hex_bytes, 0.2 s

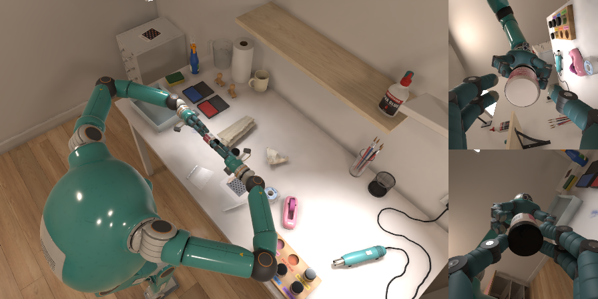R -8 1043 738, -63 1 77, 40 86 32, 33, tips 0 -24 144, 12 26 146, -12 25 146. L -44 1045 783, 64 0 -77, 26 94 21, 59, tips 0 39 145, 12 -38 146, -12 -38 147. Base. Camera 1305, 2 82 57, 100 -3 0

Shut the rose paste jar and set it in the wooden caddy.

800800800800800800DBE8008008008008008008008008007E380D8C1800800800864800800800800800800800800800800800800
